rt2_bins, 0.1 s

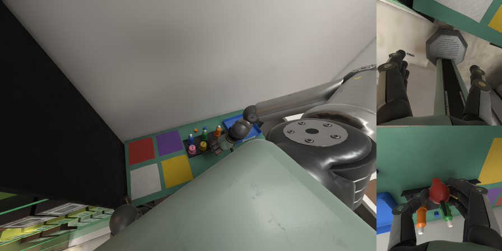R 287 -372 101, 16 14 -98, 24 95 17, 38, tips 0 -28 145, 23 24 146, 0 28 147, -23 25 146. L 211 106 102, 0 0 -100, 0 -100 0, 126, tips 0 76 145, 23 -74 147, 0 -74 147, -23 -74 147. Base. Camera 106 -47 806, 48 -32 -82, -55 -83 0

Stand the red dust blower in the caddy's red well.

0 139 122 129 128 128 128 184 128 129 128 128 128 128 128 128 128 128 128 128 128 128 128 128 128 128 0 128 128 128 128 128 128 128 128 128 128 128 128 128 128 128
